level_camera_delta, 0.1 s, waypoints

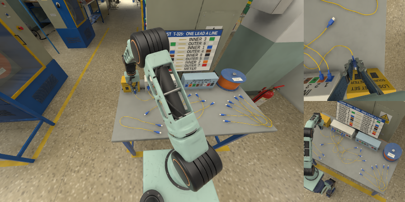R -139 606 571, -1 100 2, -97 0 -24, 12. Base. Camera 701, 0 79 61, 100 0 0

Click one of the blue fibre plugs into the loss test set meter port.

R488520533501517500488 B500501500
